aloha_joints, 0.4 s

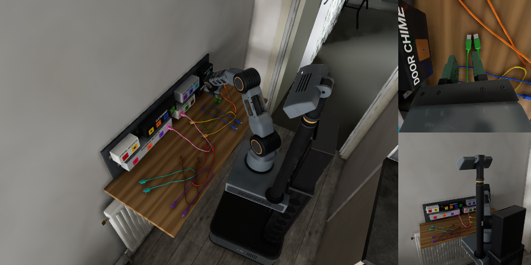R joints 35 32 97 -32 39 74, 462 -353 981, 3 -42 -91, -100 -8 0, 29. Torso joints 528. Base. Camera 35 859 2099, 26 -59 -76, -92 -40 0
[0.605, 0.564, 1.694, -0.557, 0.674, 1.291, 0.31, 0.528, 0.000, 0.000, 0.000]

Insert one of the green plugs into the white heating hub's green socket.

[0.630, 0.610, 1.655, -0.579, 0.691, 1.363, 0.31, 0.528, 0.000, 0.000, 0.000]
